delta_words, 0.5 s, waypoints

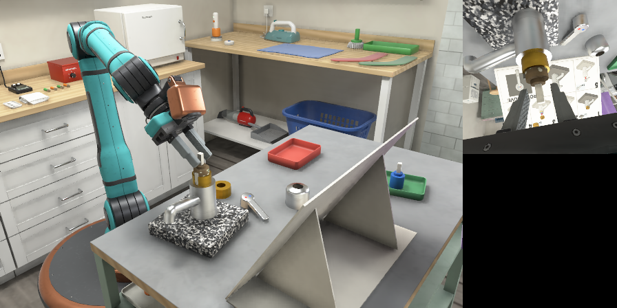R -78 376 788, 62 68 -39, 53 0 85, 34. Camera 551, -1 43 90, 100 3 0

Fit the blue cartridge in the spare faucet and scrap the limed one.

R away 1 close 34
